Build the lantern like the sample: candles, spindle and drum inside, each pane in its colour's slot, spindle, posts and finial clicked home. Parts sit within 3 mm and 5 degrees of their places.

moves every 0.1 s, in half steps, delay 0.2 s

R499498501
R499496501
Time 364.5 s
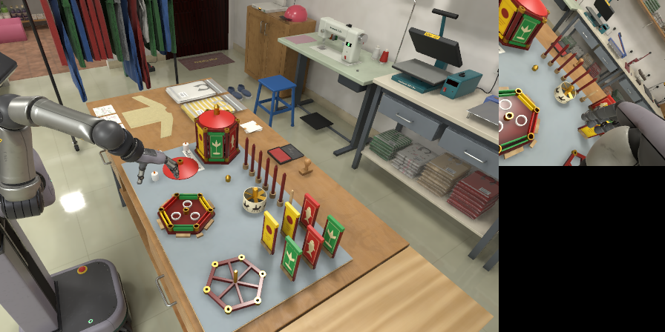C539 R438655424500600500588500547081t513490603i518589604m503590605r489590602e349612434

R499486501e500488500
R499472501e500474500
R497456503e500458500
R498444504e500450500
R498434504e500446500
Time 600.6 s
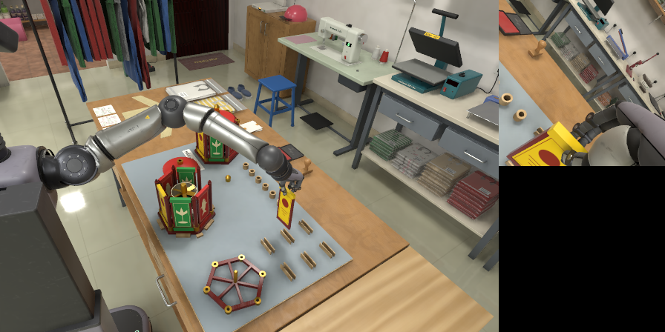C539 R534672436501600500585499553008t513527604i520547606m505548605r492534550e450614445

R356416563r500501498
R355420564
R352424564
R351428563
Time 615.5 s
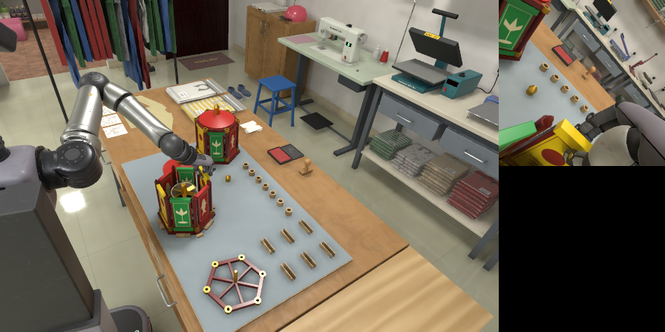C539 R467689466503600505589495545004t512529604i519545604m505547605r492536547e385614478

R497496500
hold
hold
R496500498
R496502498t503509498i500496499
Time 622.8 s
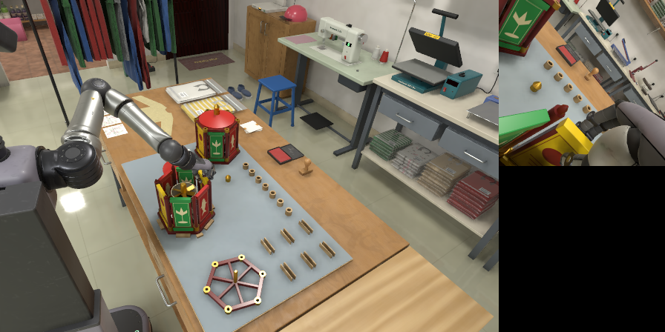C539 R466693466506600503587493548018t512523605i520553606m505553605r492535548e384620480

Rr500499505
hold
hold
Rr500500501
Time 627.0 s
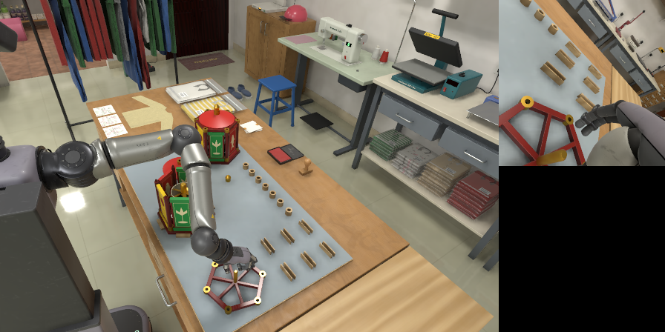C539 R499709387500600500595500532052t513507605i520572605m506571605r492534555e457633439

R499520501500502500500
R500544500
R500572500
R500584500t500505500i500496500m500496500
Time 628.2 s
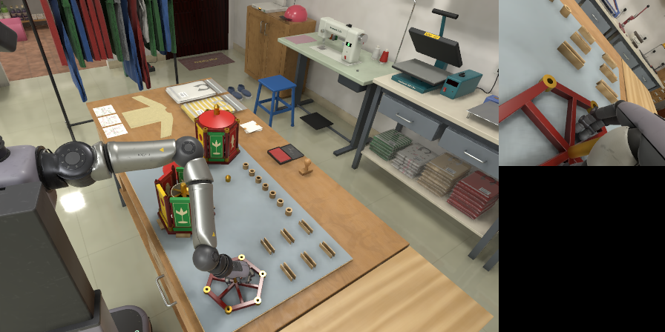C539 R499727387500600500595500532038t513512605i520563605m506563606r492534555e460638432

Ri500501500m500494500
Rm500494500
Rm499493499
R497498500t500506499i500497499m499497498
R497492500t501511499i500495499m499497498r500500498
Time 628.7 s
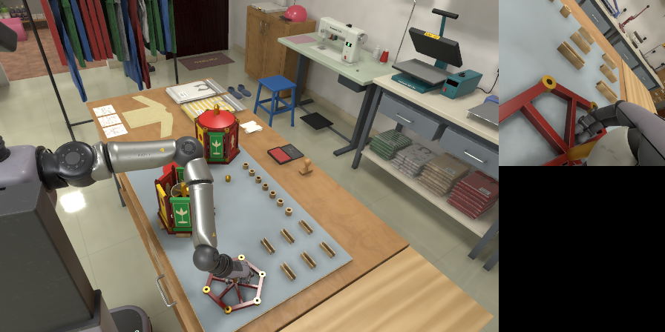C539 R499727387500600500595500532038t512510605i520562606m506558606r492534555e460638432

R499480501t501515498i500493499m500496498
R497456503r500500497
R494430505499496499500t501509499i500495499
R487396515499490499500m499494498r500500498
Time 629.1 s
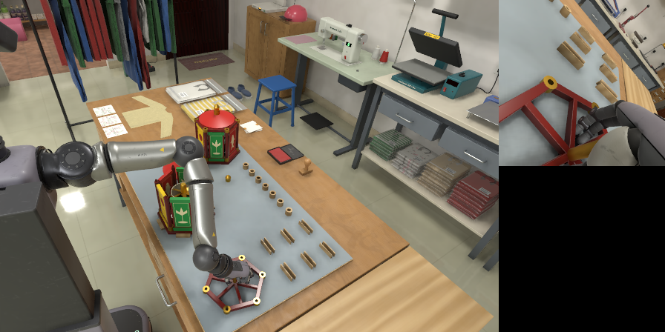C539 R499726387500600500595500532034t512512604i519560605m505557605r492534554e460638433

R478372529500480500500t501509499i500495499r500500498
R464360547500466500500t500511499m499493498r500500498
R451360565500454500500t500512498i500495499r500500498
R439370581500442500500r500500498e457462568
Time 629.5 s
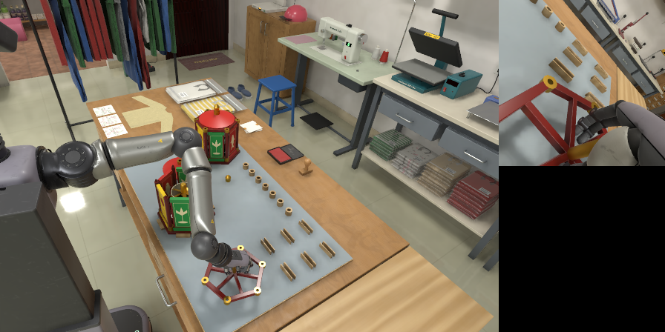C539 R498712389500600500593500536033t513513604i519559605m506557605r492534551e457633439

R432380591501432501500t501513498i500494499m499493498r500501498e454462565
R426396599501426501500
R423408602501424501500e444460560
R421420603501424501500e436440554
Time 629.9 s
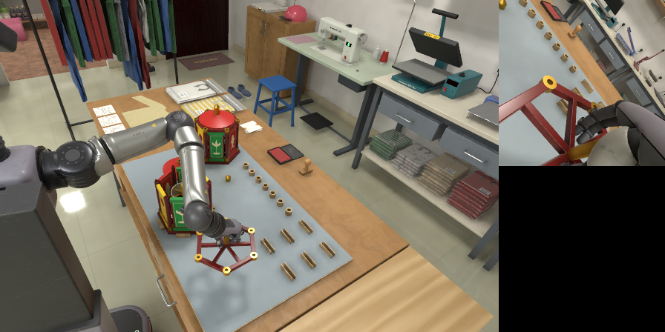C539 R490691400500600499579500561032t512513604i519559605m506556606r492534549e450627451

R423428605501422501500t501513498r500501499e426420547
R421430603503422500500e415402538
R421432603503422500500e403392528
R423434602503422500500e393386515
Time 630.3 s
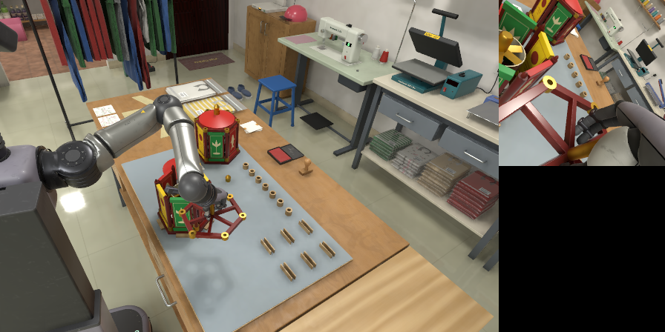C539 R478678416500600499548501588032t512513604i519559605m505556606r492535548e440619460

R423438602500422500500e385384500
R424448601500422500500e386402495
R423460599500422500500e391420489
R424484598500424500500e408444490
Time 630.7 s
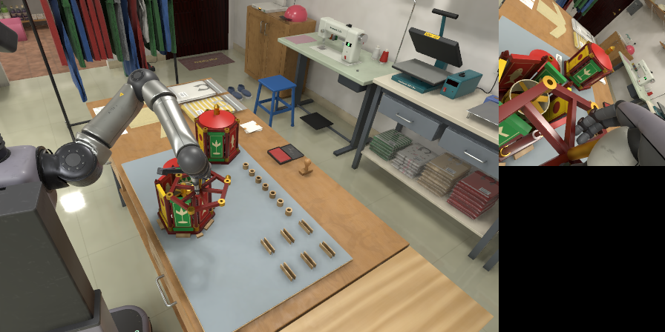C539 R466667433500600500507500600032t512513604i519559605m505556606r492536547e424602464

R429510594500428500500e428468499
R441550580500442500500
R455584561500456500500
R472592537501472501500
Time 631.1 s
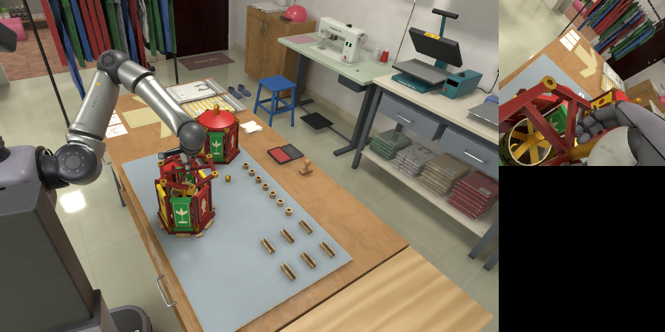C539 R454664449500600500466500594032t512513604i519559605m505556606r492536547e408591463

R484580518
R491550505
hold
hold
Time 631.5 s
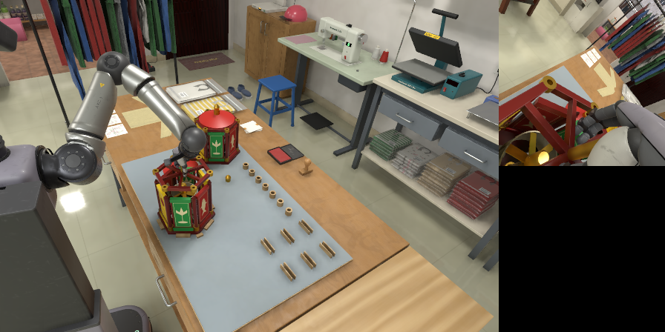C539 R449677457499600500447500585032t512513604i519559605m505556606r492536547e408594466

Rt500509499i500496499m500494498
hold
hold
hold
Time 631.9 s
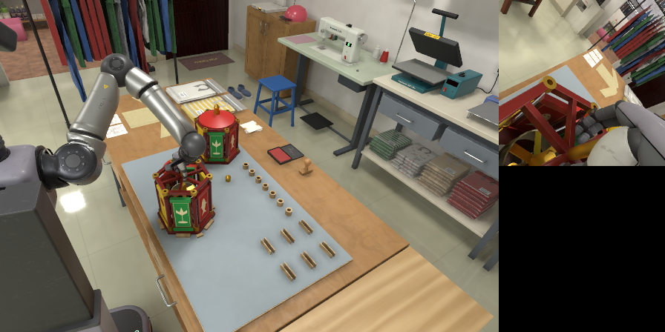C539 R448680457499600500447499585032t512513604i519559605m506556606r492536547e410595466

R499498499
R500498497
hold
hold
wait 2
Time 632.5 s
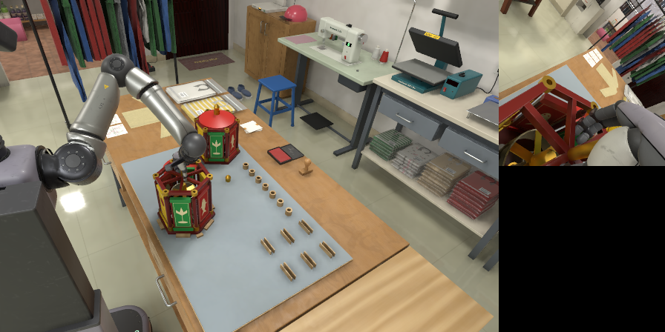C539 R448680457499600500447499585032t512513604i519558605m506556606r492536547e410595466

R494500500
R492502500499500499500
R493508501
R494516500
R497522500t502510499
R497526500
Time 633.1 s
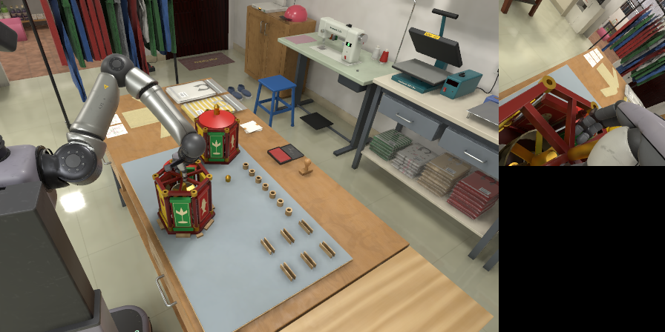C539 R448681457500600500447500585032t512513604i519558605m506556606r492536547e409595466

R499518499
Rt501511499m499494498
Rt501512498i500495499
Rt502513498m499493497
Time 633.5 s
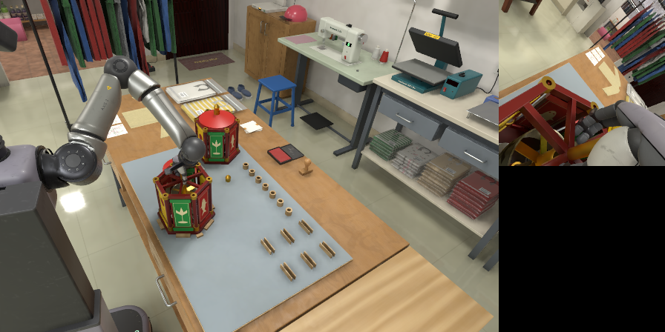C539 R448685457500600500447500585032t512513604i519558605m506556606r492536547e411597467

R497500500
Rt502513498i500494499m499492497
Rt501507499i500497500m499496499
R499498499t499500500i500501500m500500501
Rt500499500i500502500m500502500
R499498499t500497500i500503500m500503500
Rt500496500i500504500m500504499
Rt500493500i500509500m500512499r500499502
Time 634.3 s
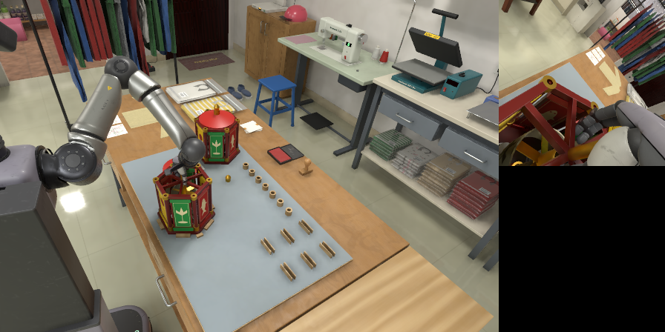C539 R448685457500600500447500585034t512512604i519560605m506557606r492536547e411597467

Rt501492500i501511500m499516499r500499504
Rt501496500i501508500m499511500r500499504
Rt501502500i501503500m499504500r500499505
Rt500504500m500499500r500499504
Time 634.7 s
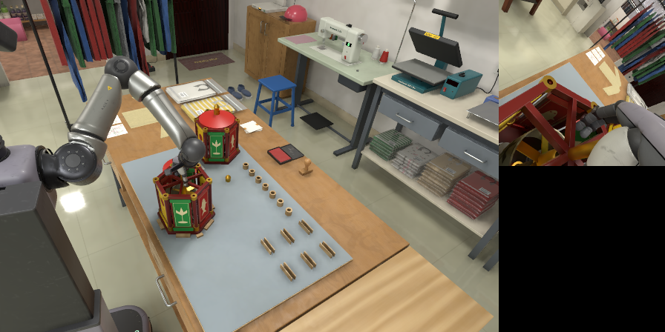C539 R448685457500600500447500585053t512505605i519569605m506570605r492535550e411597467

Rr500499504
R497498500m500499500
R497486500
R497468500
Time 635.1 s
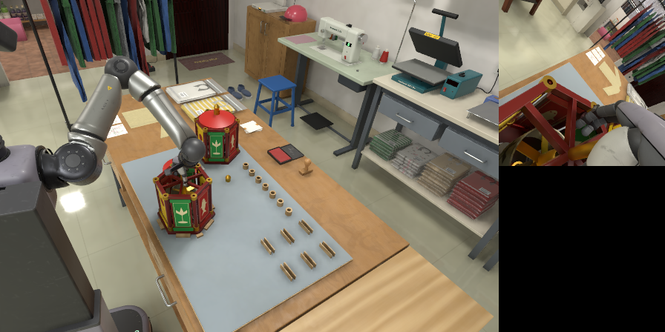C539 R448685457500600500447500585051t513507605i520571605m506571605r492533555e411597467

R499438499
R499408499
R496394507t500505500i500495500m500495500
R491398522
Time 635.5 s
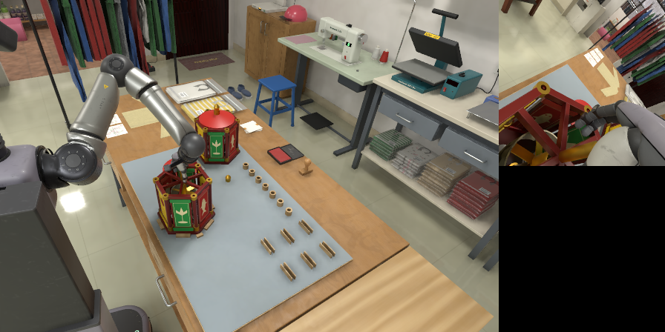C539 R448679457500600500447500585051t513508605i520571605m505571605r492533555e409595466

R485430552i500495500m500495500
R479476588t500501500i500499500m500499500
R472520619t500506500i500497500m500497500r500500499
R466552636t500501500i500499500m500499500r500501500
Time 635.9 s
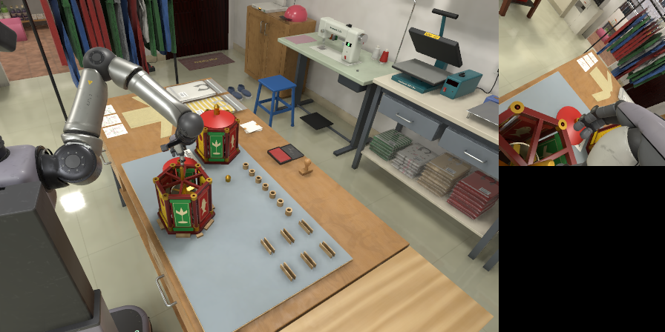C539 R447665462500600500447500585041t513512605i520566605m505566605r492533555e400591465

R462570642t500505499i500497499m500497499r500500499
R462582642t500499500i499500500m500501500r500500501
R464590640i500501500m500501500
R464594637
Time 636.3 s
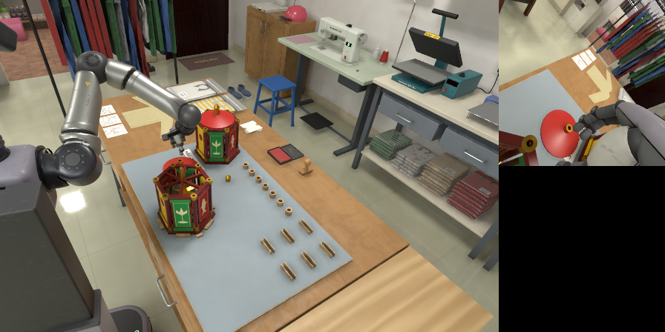C539 R442672483500600499447501585036t513516604i520564605m505564605r492534555e392595469

R466600633
R466604630
R470612621503502497500
R472616608
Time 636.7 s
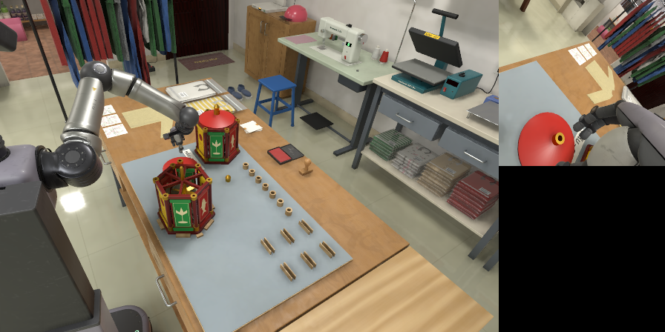C539 R437687505500600499447501585039t513514605i520565605m505565605r492534556e390604475

R479610583
R485594555
R492566529
R497538511
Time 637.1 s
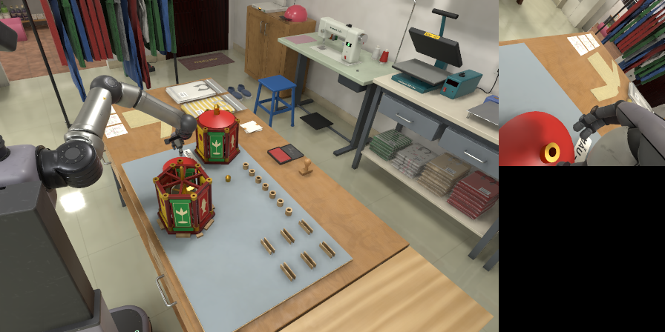C539 R433705522501600499447501585039t513514605i520565605m505565605r492534556e391617480

hold
hold
hold
hold
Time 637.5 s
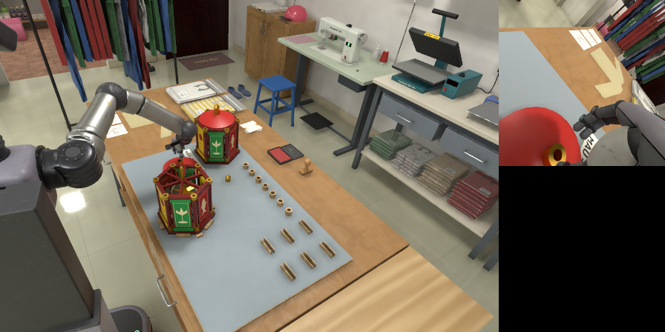C539 R432712525501600500447501585039t513514605i520565605m505565605r492534556e393624481

R500514497501500501500
R499530496t500504500i500496500m500496500
R499542496t500505500i500495500m500495500
R499540499501500501500t500505500
R499528499t500505500i500495500m500495500
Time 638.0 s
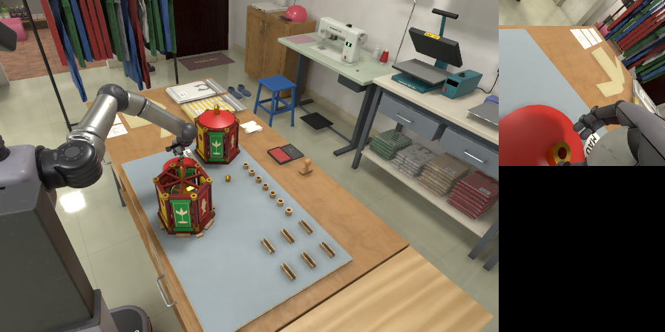C539 R432715524500600500447500585036t513515605i520563605m505563605r492534556e394625481

Rt500499500i500496500m500495500
Rt500499500i500495500
Ri500495500m500495500
Rt500499500i500495500m500495500
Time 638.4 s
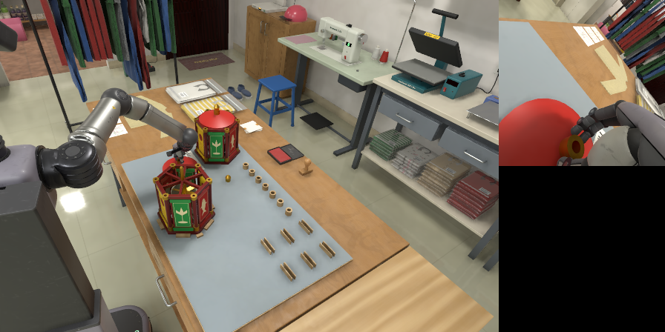C539 R432720524499600500447499585027t513518605i520558605m505557605r492534556e396629482

Ri500495500m500495500
Ri500495500m500495500
Ri500495500m500501500
Rt500504500i500499500m500499500
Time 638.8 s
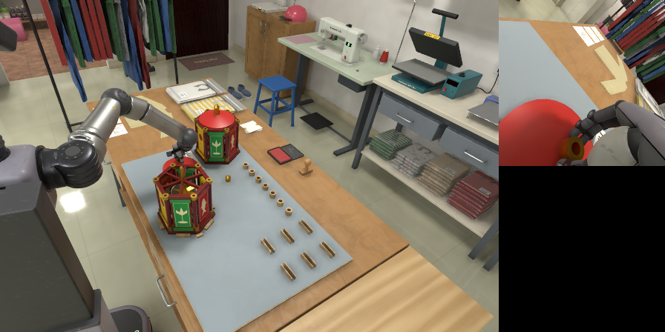C539 R432720525500600501447499585023t512517605i520552605m505552605r492534556e396629482

Rt501510499i499498499m500498499r500500499
Rt501513497i499497498m500495498r500500497
Rt501510498m500496498
R499490499t500510498i499495498m500495498
R499476499t500509498r500500498
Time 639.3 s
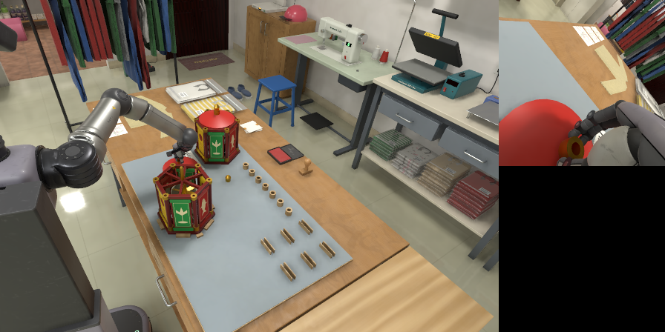C539 R432720524500600500447499585020t513519605i520551605m506552605r492534554e396629482

R499448496r500500498
R499418493r500500498
R502382482500502500500
R505356468500504500500t501510498m499495498r500500498
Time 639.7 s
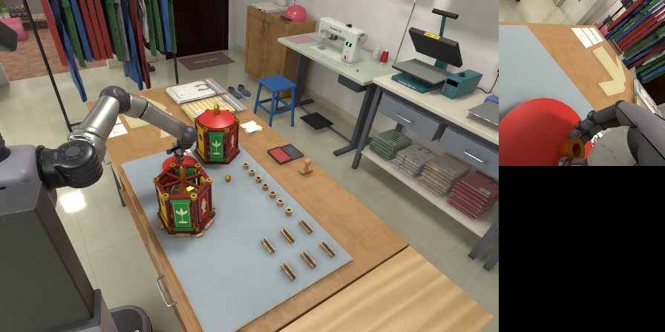C539 R432716524500600501447499585020t513519604i520550605m506552605r492534552e395627482

R510342447500506500500t501511498m499494498r500500498
R515342426500510500500t501512497i499495498r500500498e465402459
R522350406500514500500t501513497m500493497r500501498
R525362389499516501500
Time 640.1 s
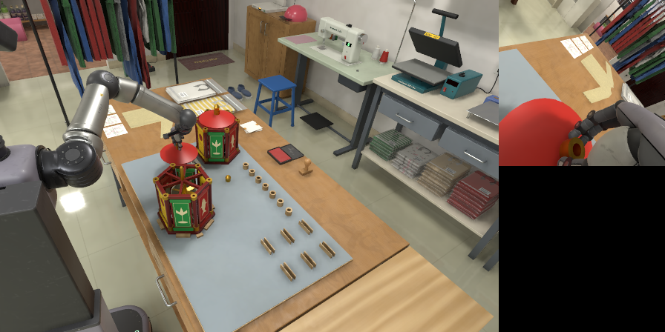C539 R433694519500600501449499586020t513519604i520551605m505552605r492534550e391613478

R530374377499518501500
R533384365499518501500r500501499
R533396357500520500500
R535404350500522500500
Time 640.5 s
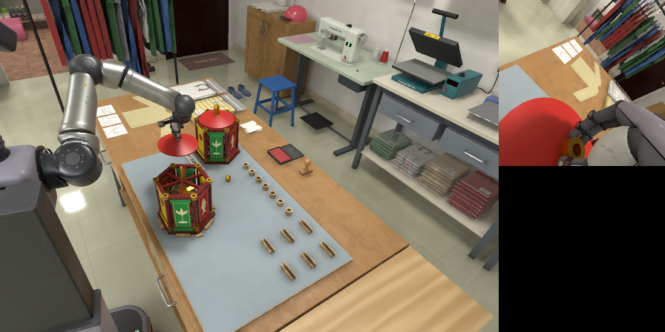C539 R438672502500600501457499590019t513520604i519550605m506552605r492535548e386598470

R535416344499522501500
R537428343497522500500
R535458350497522500500
R532490364497520500500
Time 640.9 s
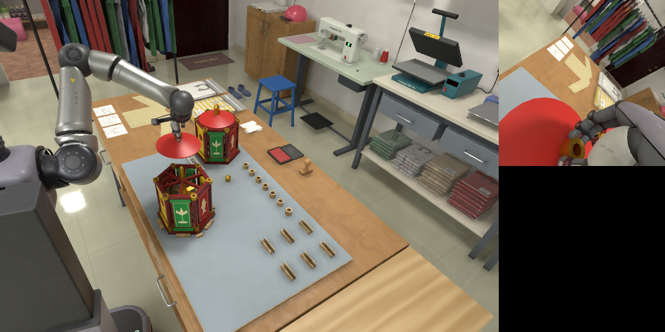C539 R444656479500600501468499595019t513520604i519550605m506552605r492535547e385588462

R522524400
R513544438497508500500
R505540470
Rt500510498i500496500m499494498r499501499
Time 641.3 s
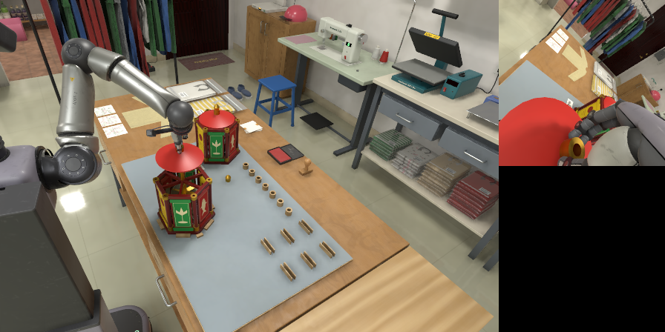C539 R448655458500600501478499597019t513520604i519550605m506552605r492535547e392582457

Rt499508499i500497500m499495498
hold
hold
Rt500509498
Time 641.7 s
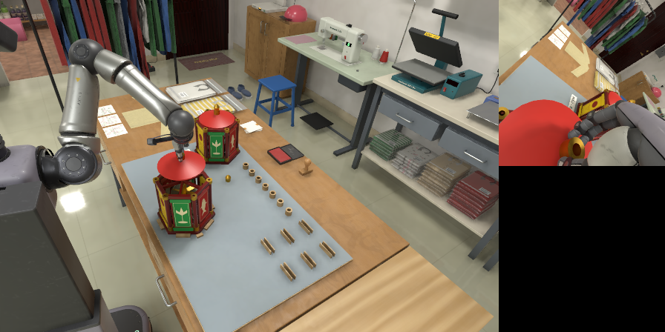C539 R449659456500600500479500598020t512519605i520550605m505552605r491536546e396583457

R497498500
R496500501500500497500
R493504501
R494514500
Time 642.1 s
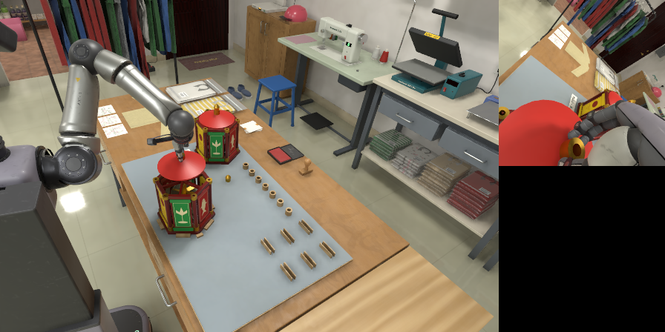C539 R449659456500600500479500598020t512519605i520550605m505552605r491536546e396583457

R497524500
R499534499
R499546499
R497560500
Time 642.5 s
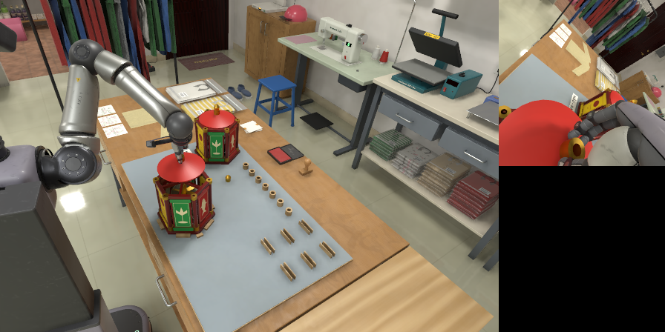C539 R449662456501600500479500598020t512519605i520550605m505552605r491536546e396583458

R497566500
R497560500
R497542500
R497522500
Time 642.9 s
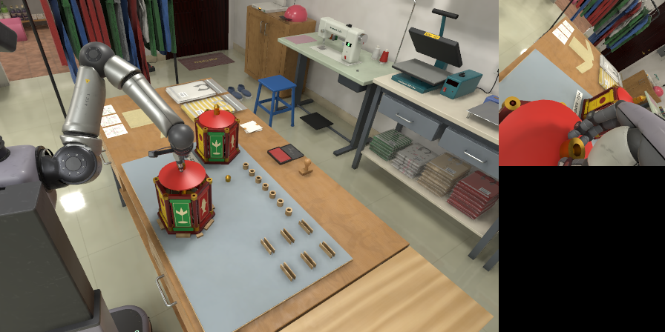C539 R449671456501600500479500598020t512519605i520550605m505552605r491536546e401585459

hold
hold
Rt502510498i499497499m500494498
R499502499t502511497i499496498m500494497
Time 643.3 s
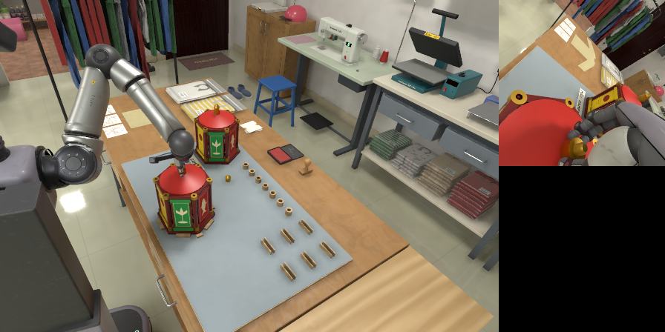C539 R449675456501600500479500598019t512519604i520550605m505552605r491536546e404587460

Rt502513497i499495498m500493497
hold
Rt501509498i499497499m500495498
R497500500t500503500i500499500m500498500
R497498500t500499500i500501500m500501500
Rt500498500i500502500m500502500
Rt500497500i500504500m500504500
Rt500496500i500505500m500505500
Rt500495500i500511500m500509500r500499504
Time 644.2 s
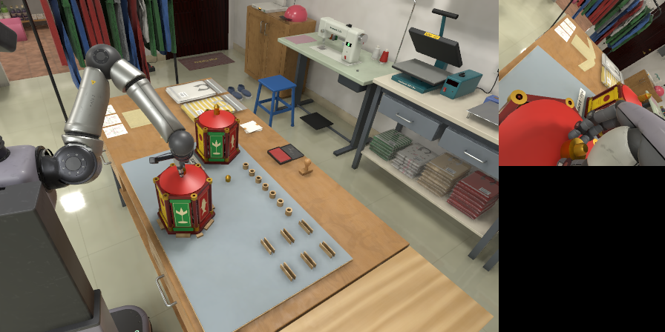C539 R449675456501600500479500598022t513517604i520551605m505553605r491536546e404587460

Rt500498500r501497505
Rt500501500r501498506
Rr500499505
Rr500500504
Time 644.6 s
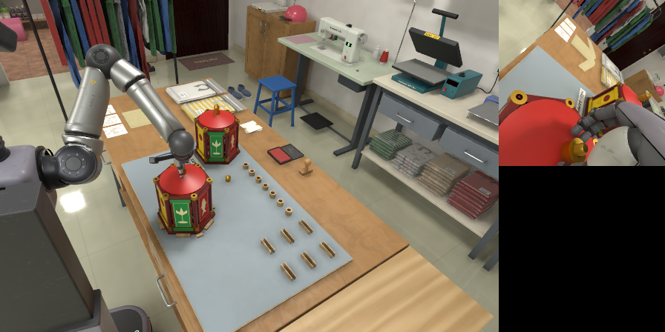C539 R449675456501600500479500598035t512513604i520560605m505561605r491535549e404587460

hold
R499494499
R499478499r500500501
R499458501t500501500
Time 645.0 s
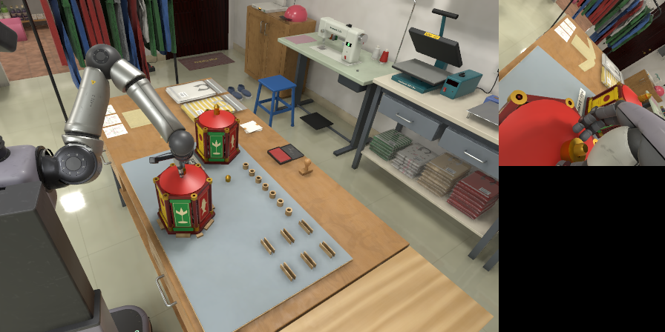C539 R449675456501600500479500598035t513515604i520563605m505563605r492534555e404587460

R503436506
R511428517
R530450543
R551488573
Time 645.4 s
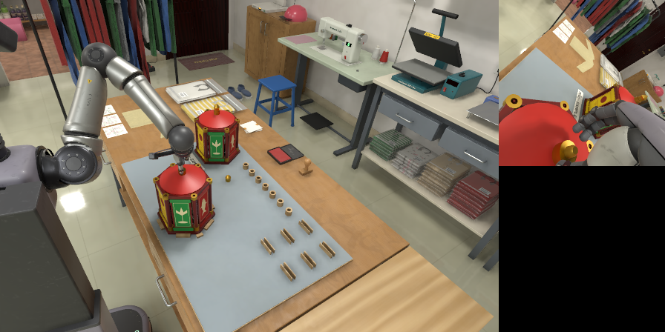C539 R449670456501600500479500598035t513516605i520563605m505563605r492534555e401585459

R570532599
R581564613
R585586618
R584596616
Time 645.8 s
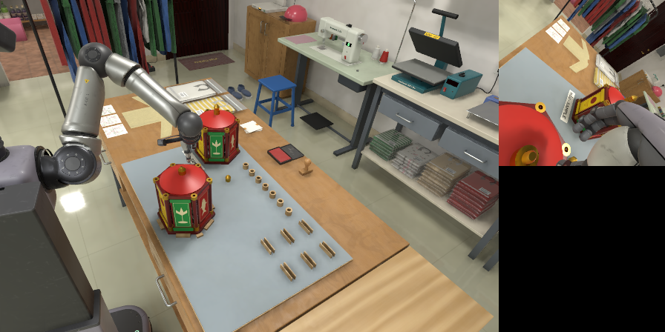C539 R456666466501600500479501598034t513516605i520563605m505563605r492534555e401587461

R580604612503502500500
R577610609
R574620603
R570626596
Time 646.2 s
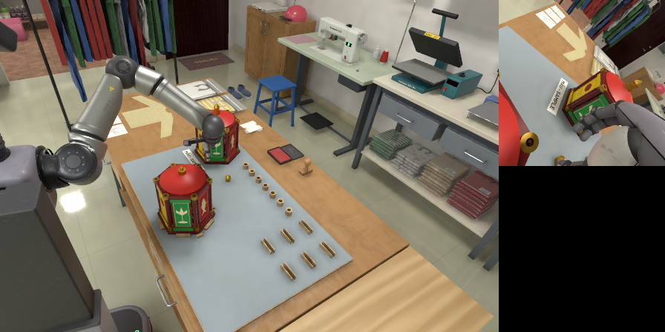C539 R469680484500600499478501598034t513516605i520563605m505563605r492534555e414598466

R561634583
R550634568
R534616545
R520590525
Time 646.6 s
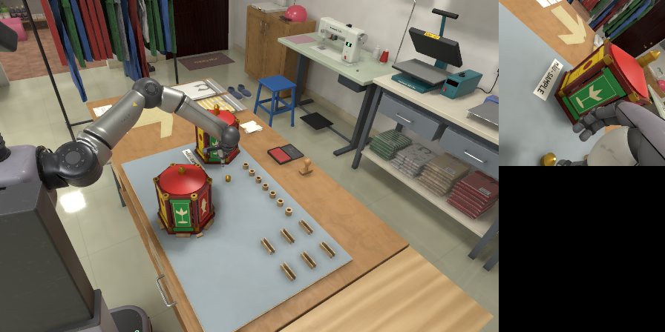C539 R481700500500600499479501598034t513516605i520563605m505563605r492534555e428615469

R508556509
hold
R500508500
hold
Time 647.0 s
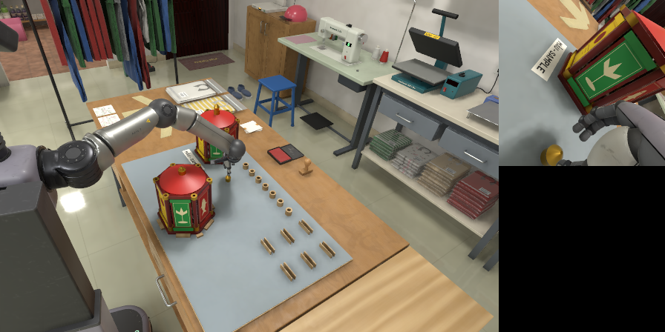C539 R485717506500600500479500598034t513516605i520563605m505563605r492534555e435629467

hold
hold
R497516497
R497534497t500504500i500497500m500497500
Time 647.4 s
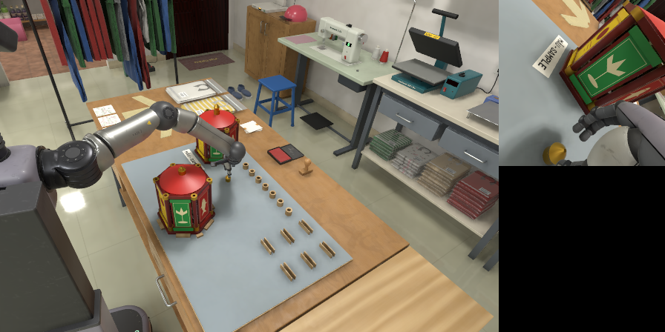C539 R486718507500600500479500598034t513516605i520563605m505563605r492534555e436630467

R499546496t500505500i500496500m500496500
R497544497t500505500
R497530497t500504500i500496500m500496500
Rt500504500i500496500m500496500
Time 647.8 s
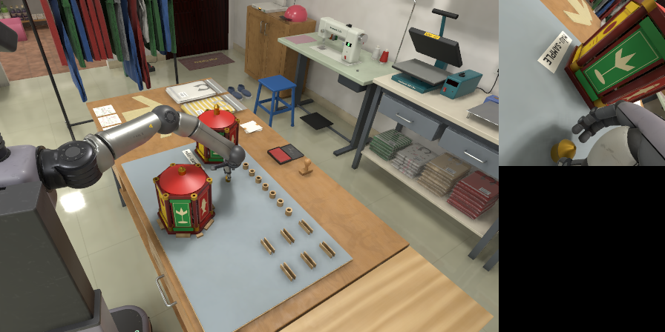C539 R486723506500600500479500598028t513519605i520560605m505560605r492534555e437634466

R499504499t500504500m500496500
Rt500504500i500496500m500496500
Rt500504500i500496500m501496500
Rt499500500m501501500
